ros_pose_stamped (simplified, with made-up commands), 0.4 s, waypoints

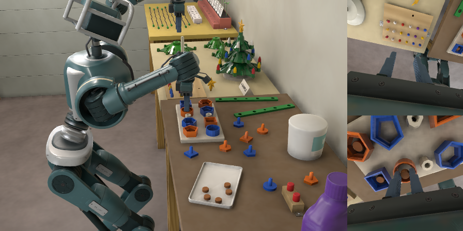R 374 55 55, 0 0 -100, -18 -98 0, 20. L 379 443 283, -1 0 -100, 0 -100 0, 40. Base. Camera 181 -1631 862, 7 89 -45, 100 -9 -1
right_pose: {position: {x: 0.3742, y: 0.0553, z: 0.0546}, orientation: {x: 0.996, y: -0.089, z: -0.001, w: 0.001}}
right_gripper: {position: 0.0201}
left_pose: {position: {x: 0.3792, y: 0.4430, z: 0.2825}, orientation: {x: -1.000, y: 0.000, z: 0.003, w: 0.001}}
left_gripper: {position: 0.0403}
base: {forward: 0.0000, left: 0.0000, turn_left: 0.000}

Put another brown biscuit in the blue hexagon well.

right_pose: {position: {x: 0.3746, y: 0.0552, z: 0.0547}, orientation: {x: 0.996, y: -0.089, z: -0.001, w: 0.001}}
right_gripper: {position: 0.0261}
left_pose: {position: {x: 0.3793, y: 0.4428, z: 0.2825}, orientation: {x: -1.000, y: 0.000, z: 0.003, w: 0.001}}
base: {forward: -0.0001, left: 0.0000, turn_left: 0.000}
